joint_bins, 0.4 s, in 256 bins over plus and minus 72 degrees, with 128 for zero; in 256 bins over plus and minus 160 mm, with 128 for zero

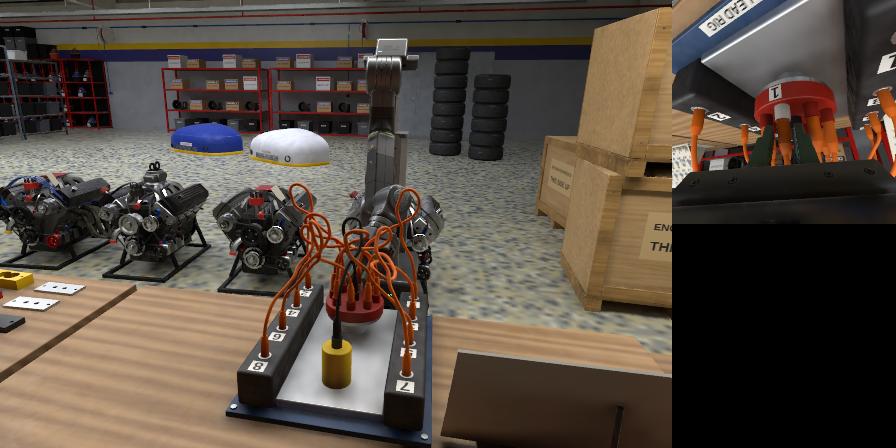R joints -7 17 135 -125 25 148, 456 7 145, 68 -27 -69, 37 93 1, 25. Torso joints 408. Base. Camera 1448 170 577, -93 -21 -29, -22 98 1

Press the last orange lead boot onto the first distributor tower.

112 117 133 161 131 107 58 128 128 128 128
